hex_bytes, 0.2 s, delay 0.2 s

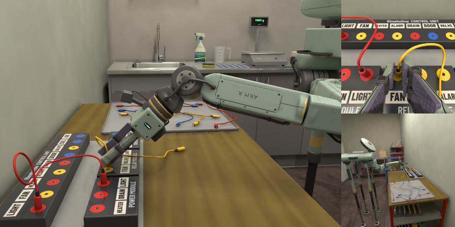R -140 276 641, -74 67 -7, -9 0 100, 12. Base. Camera 357, 0 27 96, 100 0 0

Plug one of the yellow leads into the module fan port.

87980277C800800800FA1800800800
